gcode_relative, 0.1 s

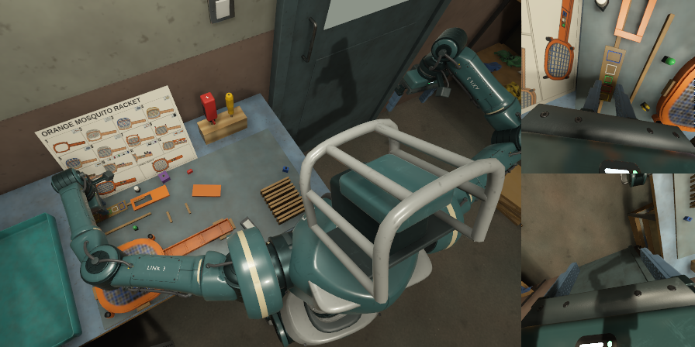R 382 -398 325, 0 0 -100, 0 100 0, 110. L 445 617 65, 0 0 -100, -98 -19 0, 25. Base. Camera -31 244 989, 42 -17 -89, -32 -95 3

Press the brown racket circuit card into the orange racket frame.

T2 G91 G1 X0.5 Y0.0 Z-8.6
